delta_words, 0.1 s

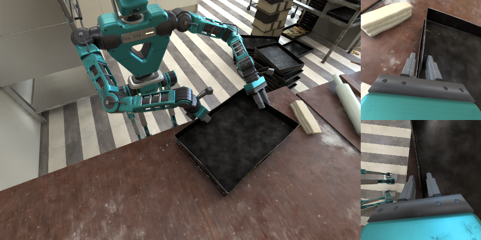R 90 646 504, 44 87 23, 62 -11 -77, 30. L 376 645 574, 43 63 -64, -78 -10 -62, 30. Camera 1508, -3 80 60, 100 3 0

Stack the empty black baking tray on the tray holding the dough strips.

R up 4 open 17 L up 4 tipaway 0 open 18
